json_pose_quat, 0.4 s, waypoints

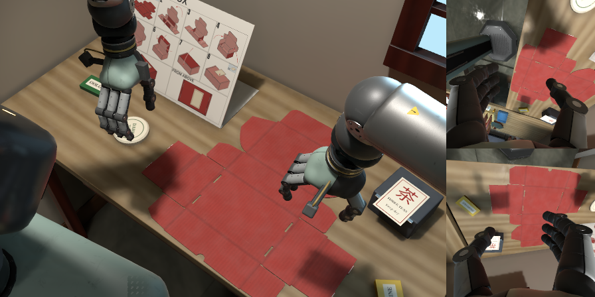R 477 -207 300, 11 17 -98, 6 98 18, 83, tips 0 -55 145, 23 45 147, 0 45 147, -23 45 147. L 486 185 306, -17 -12 -98, 99 -2 -17, 83, tips 0 55 146, 23 -46 147, 0 -45 147, -23 -45 147. Base. Camera 13 -270 990, 55 30 -78, 46 -89 -1
{"right": {"position": [0.477, -0.207, 0.300], "rotation": [0.053, 0.034, 0.994, 0.090], "gripper": 0.083, "thumb": [0.000, -0.055, 0.145], "index": [0.023, 0.045, 0.147], "middle": [0.000, 0.045, 0.147], "ring": [-0.023, 0.045, 0.147]}, "left": {"position": [0.486, 0.185, 0.306], "rotation": [0.017, -0.705, -0.701, 0.105], "gripper": 0.083, "thumb": [0.000, 0.055, 0.146], "index": [0.023, -0.046, 0.147], "middle": [0.000, -0.045, 0.147], "ring": [-0.023, -0.045, 0.147]}, "base": [0.000, 0.000, 0.000]}

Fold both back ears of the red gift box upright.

{"right": {"position": [0.498, -0.208, 0.257], "rotation": [0.091, 0.052, 0.985, 0.137], "gripper": 0.052, "thumb": [0.000, -0.040, 0.145], "index": [0.023, 0.027, 0.146], "middle": [0.000, 0.027, 0.146], "ring": [-0.023, 0.027, 0.146]}, "left": {"position": [0.500, 0.195, 0.268], "rotation": [-0.029, -0.383, -0.910, 0.158], "gripper": 0.052, "thumb": [0.000, 0.041, 0.145], "index": [0.023, -0.027, 0.147], "middle": [0.000, -0.027, 0.147], "ring": [-0.023, -0.027, 0.147]}}
